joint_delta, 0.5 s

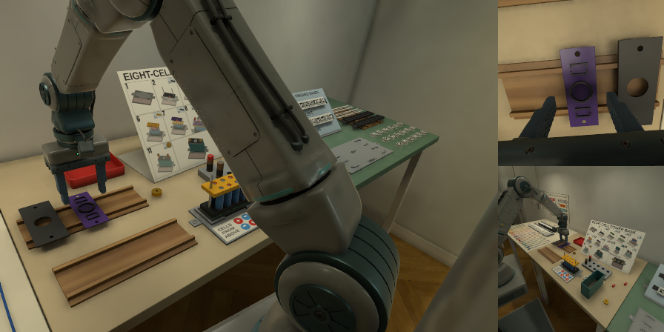R joints -24 39 -9 94 7 48 5, 581 170 860, 0 0 -100, -14 99 0, 65. Torso joints 471. Camera -66 250 1282, 68 -55 -48, -58 -81 12

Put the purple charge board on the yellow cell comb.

R505531506509504460496500
